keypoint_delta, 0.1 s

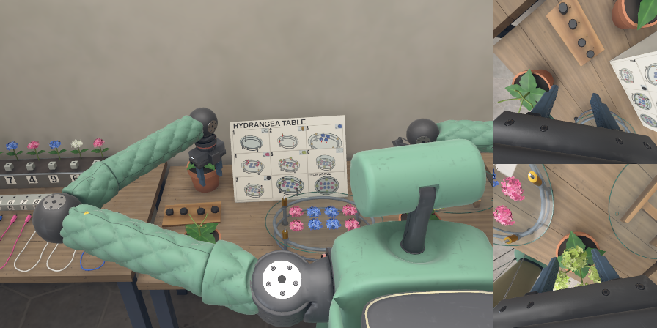R 445 969 1130, 0 100 0, 72 0 69, 60. L -182 936 1214, 0 100 0, 74 0 67, 60. Camera 1168, -4 59 81, 100 7 0

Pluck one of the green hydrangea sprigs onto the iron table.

R500500500503500503496500497 L500500500500500500500500500
